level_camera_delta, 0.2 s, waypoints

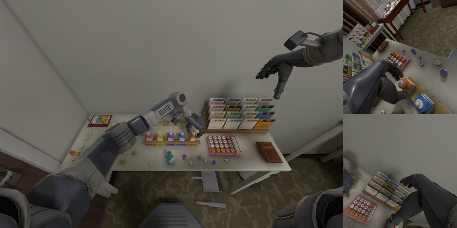R 341 260 370, 0 100 0, 0 0 100, 96, tips 15 -12 123, 21 106 124, 4 106 125, -13 107 122, -28 104 102. L 125 597 388, -1 100 0, -92 0 38, 32, tips 15 -23 124, 24 -71 125, 7 -70 125, -10 -40 65, -22 -40 58. Base. Head 0 48. Camera 694, 0 74 67, 100 0 0

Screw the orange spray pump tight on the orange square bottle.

R499500500500500500500 L499501499500415500501t500501500i500501500m500501500r500500501l500501501 B500500500 E500500
